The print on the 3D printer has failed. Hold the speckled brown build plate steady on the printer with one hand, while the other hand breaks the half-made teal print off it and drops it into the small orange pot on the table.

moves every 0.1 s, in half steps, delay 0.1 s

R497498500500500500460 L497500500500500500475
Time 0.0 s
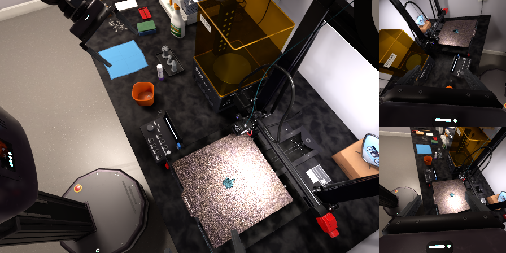C566 R509610243500568574593474525110e434565161 L456628367569566471437537432110e337605397

R501496502500500500460 L497506500
R506494508500500500460 L497518500498500501500
R514492515 L502538496494502502500
R524490522500500500460 L511556492491502504500
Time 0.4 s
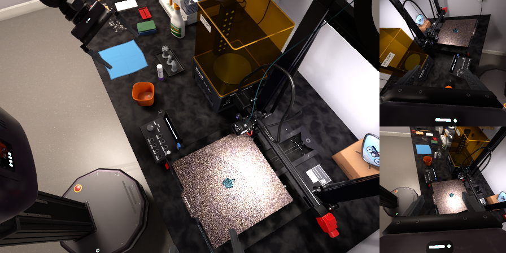C566 R510609244499568574593474525089e436565161 L456631367569566470436536432105e337605396

R527490522500504500460 L519552483491502504500e512466513
R525492519501508502460 L521538481494502502500e521474514
R519492515503512500460 L520526480494502502500
R517492515503514500462 L520522477494500502500
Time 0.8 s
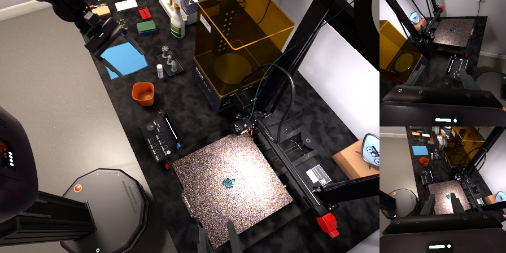C566 R516608249502567574594475521031e443567162 L461641364566566465434529431085e339601398

R523492520501520502500 L532522466492502503500
R534496525502530503500 L545526453491504504500
R542502528504534505500 L557520446489504506500
R543506527506536505500 L558514444489502506500
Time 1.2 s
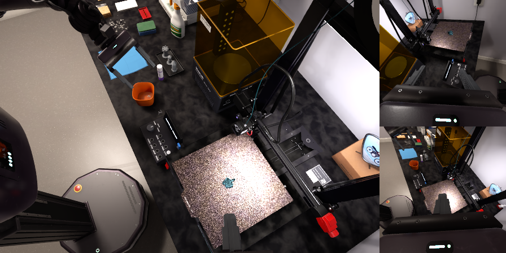C566 R522607254514566574597476503000e446570162 L469647356564565459432523430085e352615398

R541512524506536505500 L556508442489502506500
R534518522505536504500 L554504442489504506500
R528526517504536505500 L553500444491504504500
R524534512504536505500 L553500444491502504500
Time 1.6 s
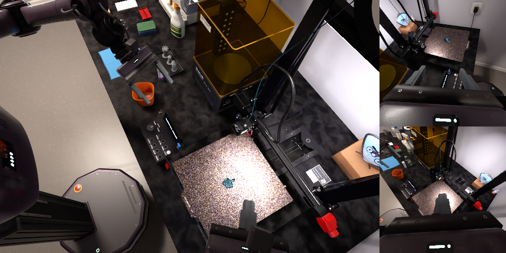C566 R532610260531564570595481476000e451575163 L483649343560564452429514431085e372627395

R520540510505536504500 L555498443489502506500
R515542506505536504500 L556496445489502506500
R510544503504536505500 L553494444489502506500
R506546498504536505500 L552494443489502506500
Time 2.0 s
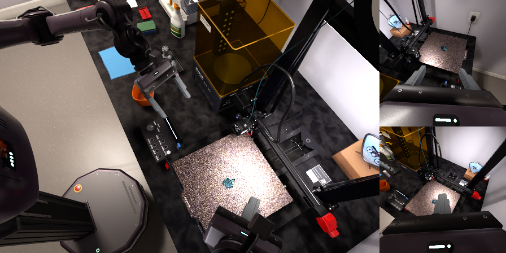C566 R537619262547564561585486450000e452577163 L496648331556563446427505431085e389630390

R505546496504536505500 L553494444492502503500
R502546496504536505500 L553492444496502501500
R499546496504536505500 L553492444497500500500
R498546494504536505500 L553492444
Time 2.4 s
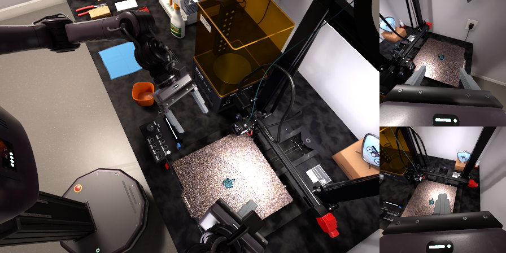C566 R538630261559564548569491428000e455580164 L509647318553561442426500433085e405630383

R497546492504536505500 L553492444
R497546492504536505500 L552494443e558488451
R498546494504534505500 L550494444
R498544494504534505500 L547494446
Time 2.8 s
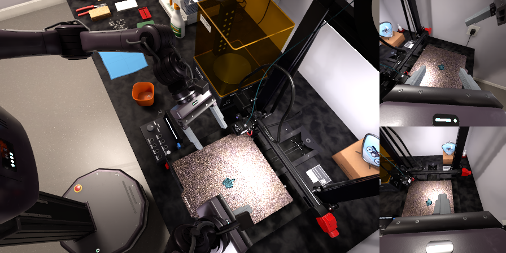C566 R539641259568566533547496412000e460587166 L522646305553561442426500432085e418627374

R496538495502530503500 L541496451
R494532499502526503500 L533496457
R494522499501520502500 L523496470
R496514501501512502500 L514498482
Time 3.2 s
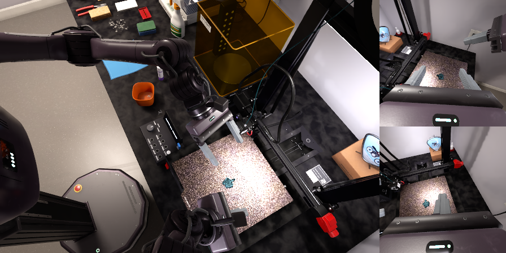C566 R539649258571567520527500404000e466597171 L531646295553561442426500432085e427623365

R497506502500506500500 L504498492
hold
hold
hold
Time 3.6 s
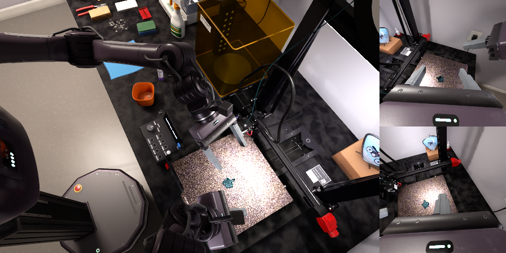C566 R539651258572567517523500403000e468601173 L533646293554561442427500432085e429622362

hold
hold
R496496501 L496496501
R494496499 L494496502
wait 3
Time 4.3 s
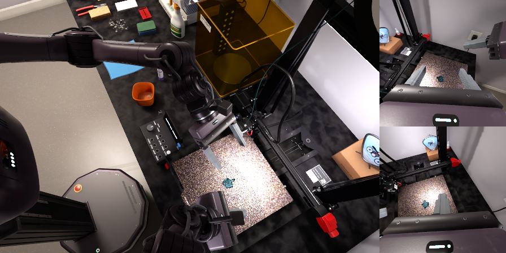C566 R538651258572567517523500403000e468601172 L533646293554561442427500432085e429622363

L497500500
R498508501e502510503 L497508500e502510493
R497522502e502526503 L496522501e502524493
R496536501e501536502 L496536501e502534496
R497546500e500542500 L497546502e500538497
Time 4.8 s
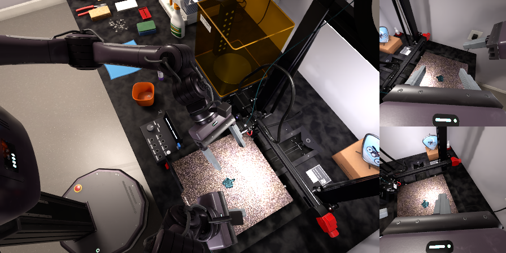C566 R538653258572567517523500403000e468603173 L532648293554561442427500432085e429625362

R498542501e501540502 L497544502e503538498
R496536501e502542503 L496538501e503536498
R496534501e501542502 L496534501e505536496
R496538501e501544502 L496536501e505536496
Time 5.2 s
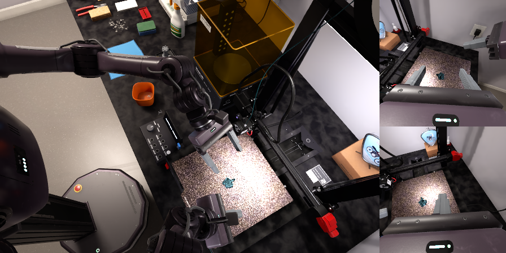C566 R538663258572567517523500403000e467611172 L533658293554561442427500432085e428634362

R498536501e501544502 L497538500e505536496
R498536501e502542503 L498536501e505536496
R497534500e502542503 L497534502e505536496
R497536500e501544502 L496538501e503538498
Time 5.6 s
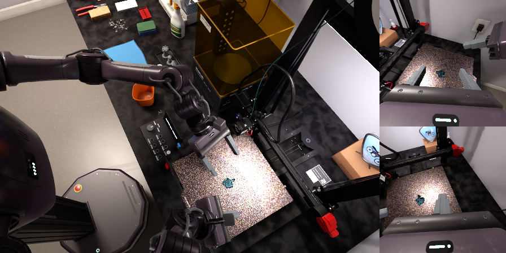C566 R538672258572567517523500403000e467620172 L533667293554561442427500432085e428643362

R496538501e501544502 L496538501e503536498
R496534501e502542503 L496534501e503534498
R498528501e502542503 L497528500e505532496
R498520501e505538504 L498520501e508526497
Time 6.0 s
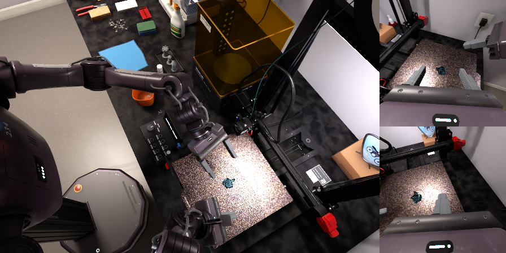C566 R538680258572567517523500403000e467628172 L532675293554561442427500432085e428651362

Re504522502
hold
L496496501
hold
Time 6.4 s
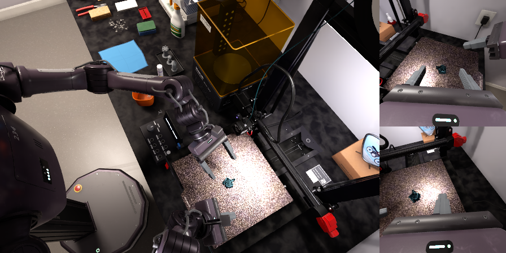C566 R538683258572567517523500403000e468633173 L533678293554561442427500432085e429655362

hold
R506526508 L507514492500500500483
R514552515501498502500 L515530481
R515564513 L525544473
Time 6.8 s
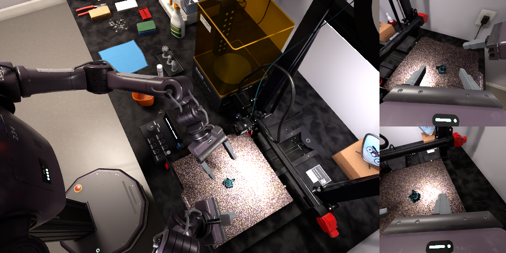C566 R539685259572567517523500403000e468634173 L533679293554561442427500432085e429655361

R513560510 L530552470
R506544505 L525554471
R498522501 L519552475
R493512500 L512540486
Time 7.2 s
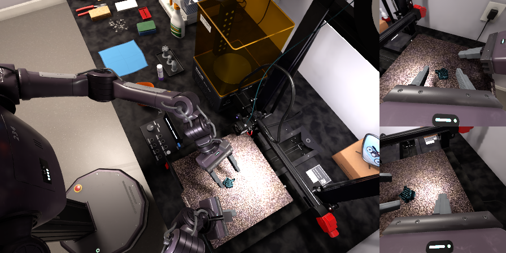C566 R542698261571568517524500403000e468639175 L540691286553561442426500432068e433655354

R493516500500498500500 L507528492
R494518499 L503514498
hold
hold
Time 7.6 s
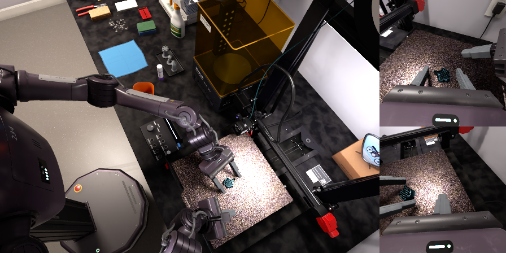C566 R542698261573566519524501403000e468638174 L542697284554561442427500432068e434655349

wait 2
L497498500
L497498500500500500460
L498500501500500500460
L498500501500500500460
hold
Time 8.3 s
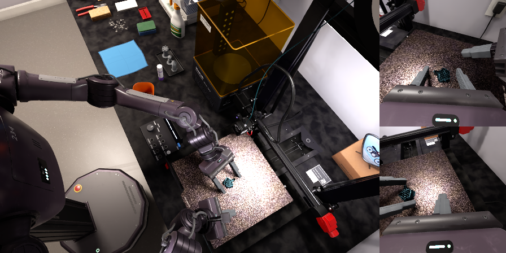C566 R542698261573566519524501403000e467638174 L542697284554561442427500432068e434655349

hold
L498498501500500500460
L496498498500502500460
L496498498500502500490
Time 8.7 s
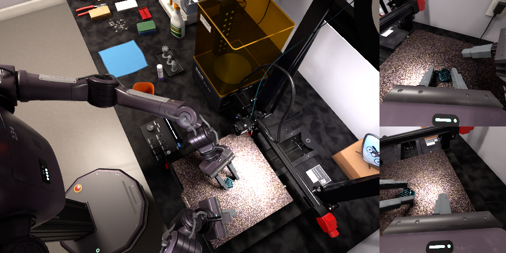C566 R542698261573566519524501403000e467638174 L542697284554561442427500432043e434654349

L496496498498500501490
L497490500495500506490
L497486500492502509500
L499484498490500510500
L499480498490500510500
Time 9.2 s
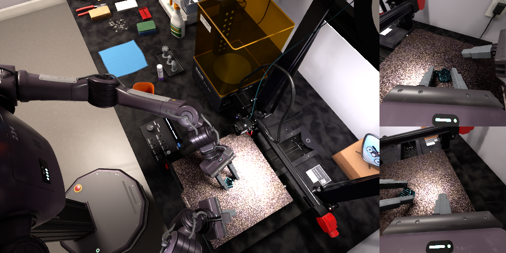C566 R542698261573566519524501403000e467638174 L542697284552562441427497432043e435653349

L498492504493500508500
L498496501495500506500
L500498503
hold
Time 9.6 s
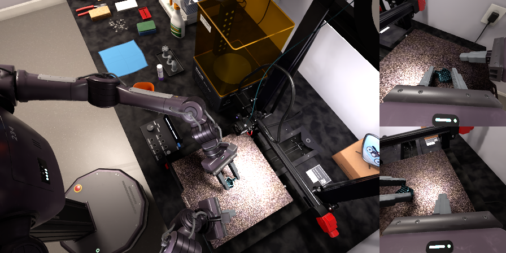C566 R542698261573566519524501403000e467638174 L542694284548561437427488433044e437650347

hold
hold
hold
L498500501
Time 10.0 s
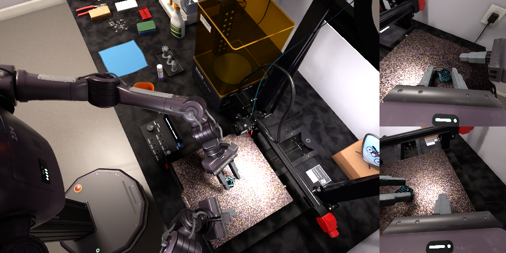C566 R542698261573566519524501403000e467638174 L543694284548561437427488433045e437650347

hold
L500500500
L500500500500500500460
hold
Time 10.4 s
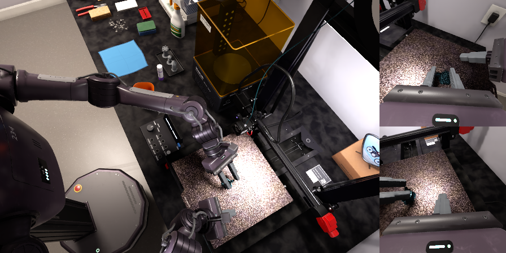C566 R542698261573566519524501403000e467638174 L543694284548561437427488433033e437650346

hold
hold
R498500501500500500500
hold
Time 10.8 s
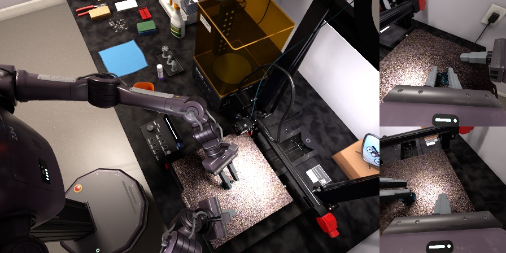C566 R542698261573566519524501403000e467638174 L543694284548561437427488433020e437649346

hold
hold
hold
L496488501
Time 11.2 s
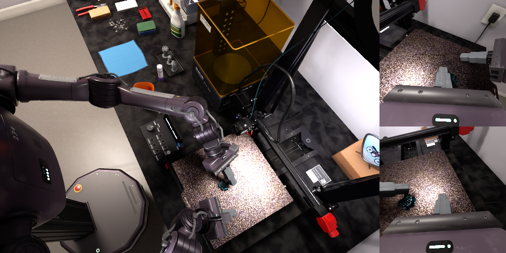C566 R543698262573565519524501403000e467638174 L543695284548561437427488433000e437650346

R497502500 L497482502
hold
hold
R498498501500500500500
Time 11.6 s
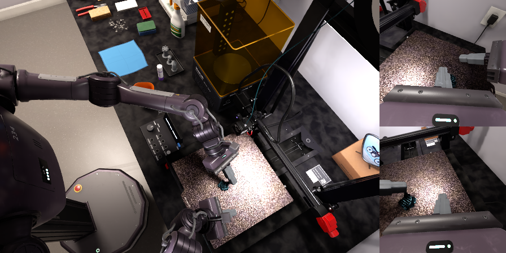C566 R543698262573565519524501403000e467638174 L543692284548561437427488433000e437649347

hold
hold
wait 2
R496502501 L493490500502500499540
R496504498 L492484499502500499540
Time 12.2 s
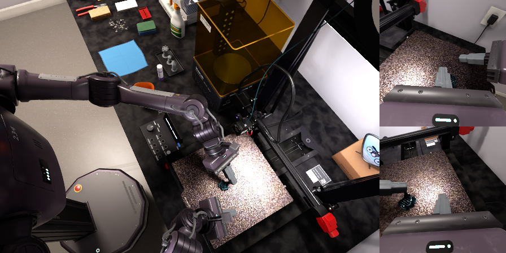C566 R543698262573565519524501403000e467638174 L543692284548561437427488433000e437649347

R496508498 L489484496504500495540
R496512498 L485488494505502494540
R494514499 L484494492507502492540
L484500492506502491540
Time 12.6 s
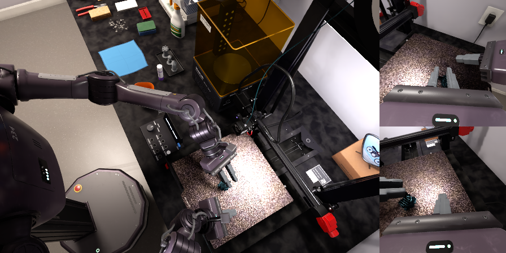C566 R543698261574565519524501403000e467638173 L541689283550561439426493433026e436651349

R496516498 L484508492505502494535
L488512494505502494500
L492516496
L494522499
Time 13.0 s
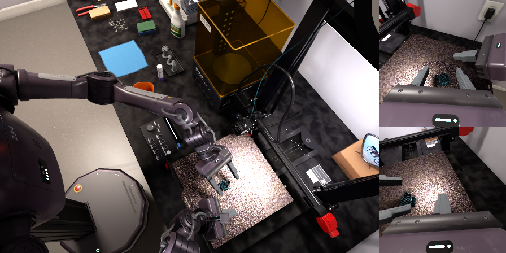C566 R542698262574564519524502403000e467638173 L538691282552561441425500434068e433654352

L497522500
L498522501
L497516500
L498508501
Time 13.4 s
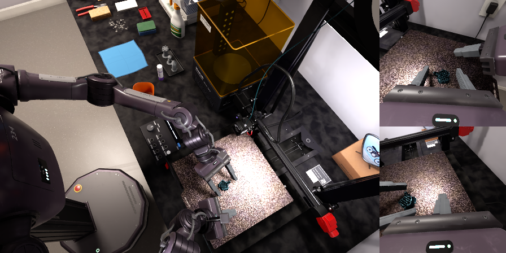C566 R543698262574564519524502403000e467638173 L538696281552561441425500434068e432656351

L500502500
hold
hold
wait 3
L497498500
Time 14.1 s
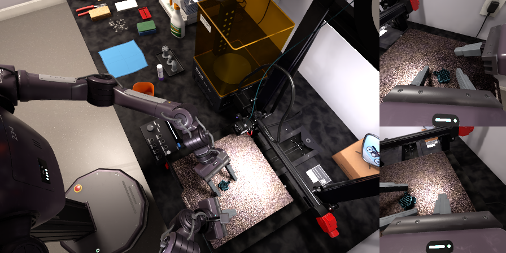C566 R543698262574564519524502403000e467638173 L538697281552561441425499434068e432656351

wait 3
L498500501
L498502501502500499460
L498502501502500499460
L498500501500500500460
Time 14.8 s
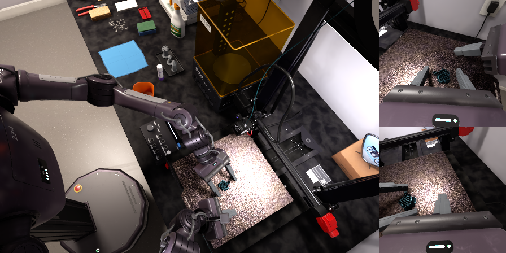C566 R543698262574564519524502403000e467638173 L538697281552561441425500434068e432657351

hold
hold
L500498500500500500460
L500498500500500500460
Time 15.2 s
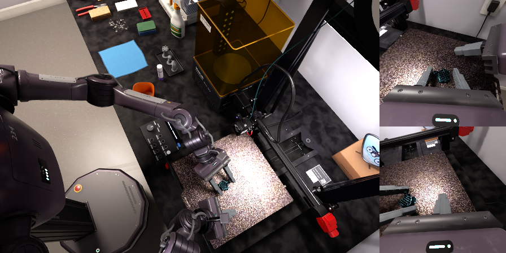C566 R543698262574564519524502403000e467638173 L538697281552561441425500434044e432657351

L497498500500500500490
L497498500500500500490
L498494501500500500490
L498488501
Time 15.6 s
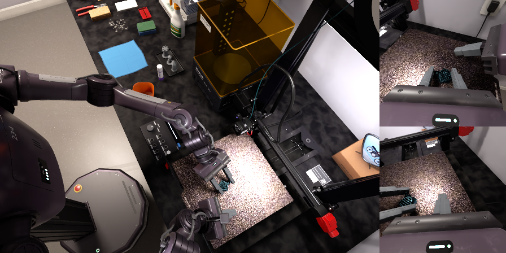C566 R543698262574564519524502403000e467638173 L538697281552561441425500434043e432656351

L498482501
L498476501
L498474501
L498478501
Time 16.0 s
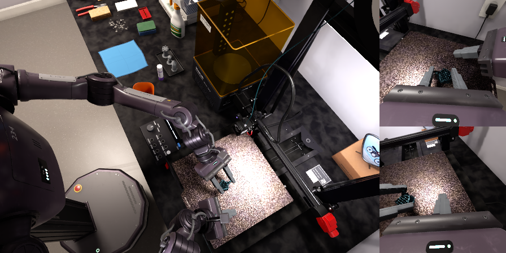C566 R543698262574564519524502403000e467638173 L538694281552561441425500434043e433655352

L498488501
L498496501
hold
hold
L496494521500494500500
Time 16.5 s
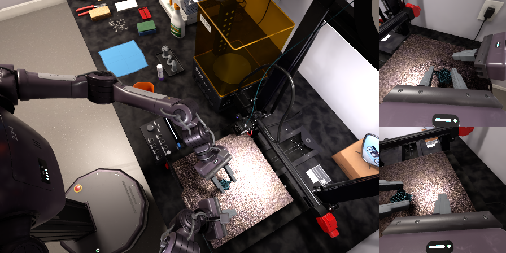C566 R543698262574564519524502403000e467638173 L538691281552561441425500434043e433654352

L488488544500486500500
L473484571500478503500e462530549
L459484589500472503500e448538560
L451486598500468503500e438534564
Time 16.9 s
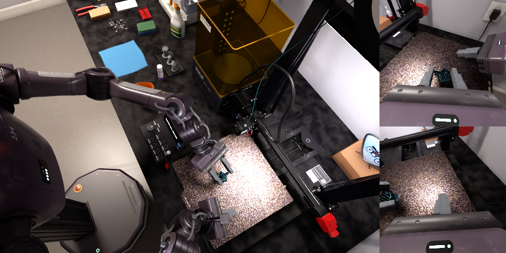C566 R543698262574564519524502403000e467638173 L535689290558562446432499427043e428658359

L447490596500468503500e435530560
L443492594501466504500
L440496593501466504500
R496516498 L437498593501468504500
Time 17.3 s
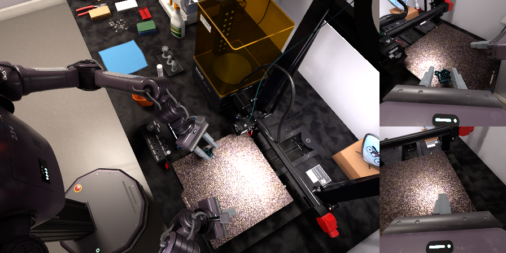C566 R542698262574564519524501403000e467638173 L523686311568563462453498412043e413665373

L437500593500468503500
L436500591500466503500e429510539
L433502591501466504500e430506533
L433504591501466504500
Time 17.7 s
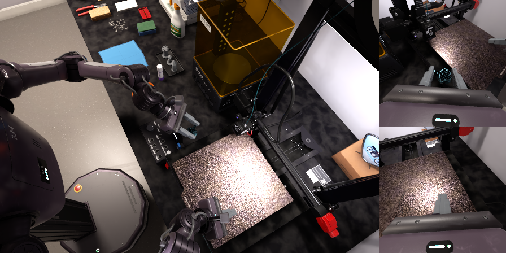C566 R542698262574564519524501403000e467638173 L509686331574565480476497403043e397667383

L433506591501466504500
L432510589501466504500
L431512588501466504500
L428512587502466503500
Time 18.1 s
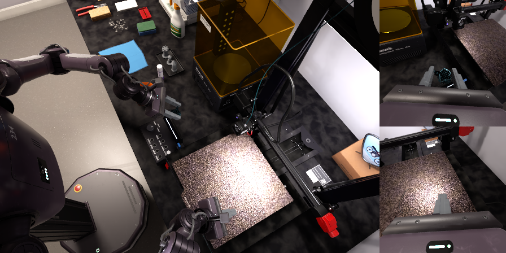C566 R542698262574564519524501403000e467638173 L494687351574567500502497400043e381666390

L427514586502466503500
L427520583500468503500
L427524583500468503500
L428528580501466504500
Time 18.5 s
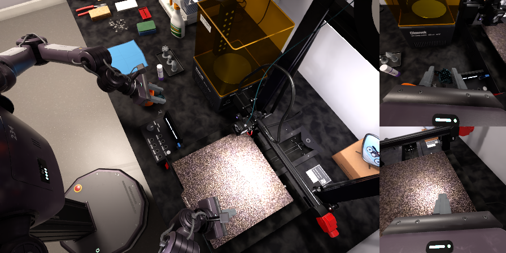C566 R542698262574564519524501403000e467638173 L477690370571568518527498404043e363659395

L430532576501468504500
L437536566501470502500
L446536551501474502500
L461530532501482502500
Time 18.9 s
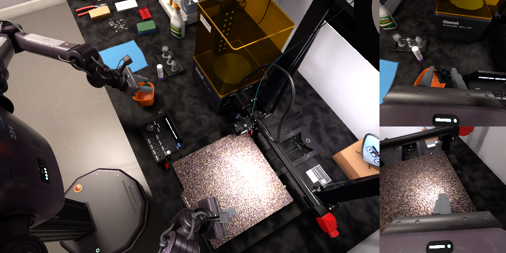C566 R542698262574564519524501403000e467638173 L462698386562570535549499413043e348647398

L478522517501490502500
L490512507501494502500
L497504500
hold
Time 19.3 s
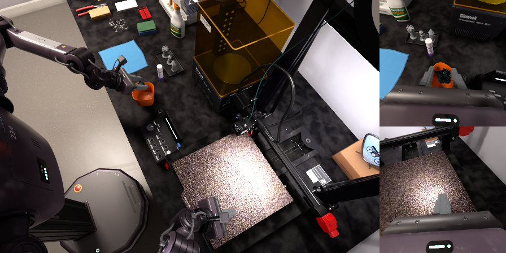C566 R542698262574564519524501403000e467638174 L456703391558570541558500418043e344643398

hold
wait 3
L503498498
hold
L500500497
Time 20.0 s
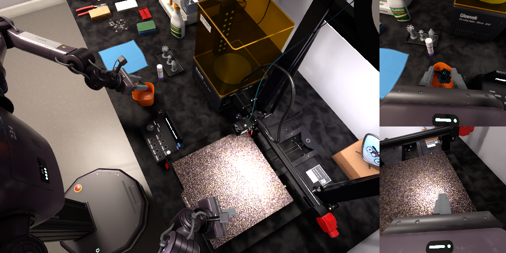C566 R542698262574564519524501403000e467638174 L456703391558570541558500418043e344643398

L499500498
hold
L502512499
L506536501498500501500
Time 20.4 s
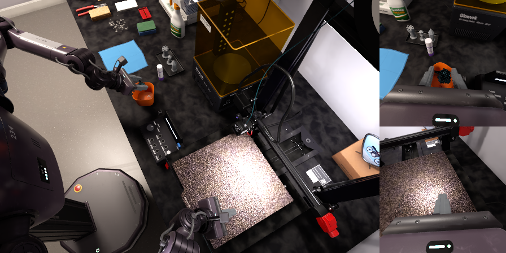C566 R542698262574564519524501403000e467638174 L456703391558570541558500418043e344643398

L507552502
L504558502
L500544500500502500513
L499518498
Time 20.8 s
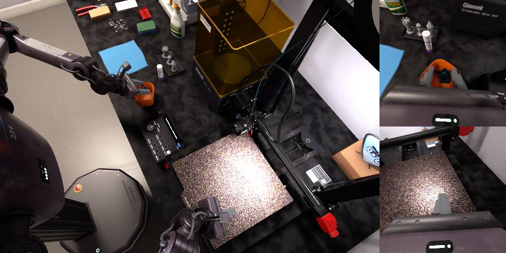C566 R542698262574564519524501403000e467638174 L457713392557571541558500418043e345647396

hold
hold
hold
hold
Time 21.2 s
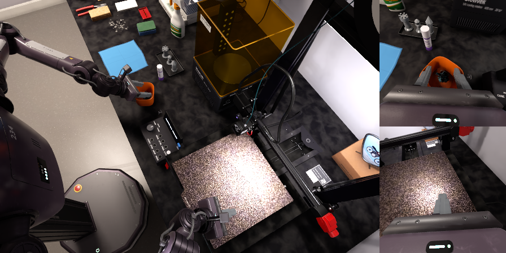C566 R542698262574564519524501403000e467638174 L457716392558571540557500418056e345648396

R495508496498500504540 L502492499
R495492496498500504540 L502480499
R492466496500500503540 L499464498500498500540
R485432497500500500540 L497446500500500500540
